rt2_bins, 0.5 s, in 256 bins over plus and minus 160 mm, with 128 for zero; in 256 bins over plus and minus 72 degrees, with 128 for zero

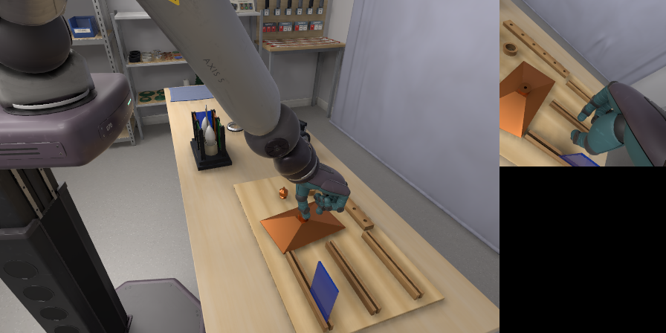R 527 -100 200, 0 0 -100, 94 33 0, 7, tips 15 31 125, 15 62 126, 7 43 74, -10 40 66, -21 39 59. Base. Camera 367 -487 578, 7 82 -56, 100 -8 1

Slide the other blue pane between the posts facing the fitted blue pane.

0 134 71 93 128 129 119 239 128 128 128 128 128 128 128 128 128 128 128 128 128 128 128 128 128 128
